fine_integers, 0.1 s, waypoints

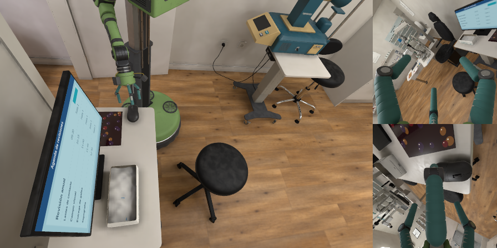R 186 -356 882, 55 -33 -76, -66 39 -64, 100. L 428 76 1459, 38 -88 -28, -90 -30 -31, 102. Camera 659 -742 1685, -20 50 -84, 78 60 17
18636,-35553,88237,-13259,23186,-8485,10012,42799,7586,145868,16077,-14797,15024,10200

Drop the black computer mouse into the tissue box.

19746,-36008,84937,-13266,23173,-8512,10011,42790,7585,145844,16077,-14795,15025,10200
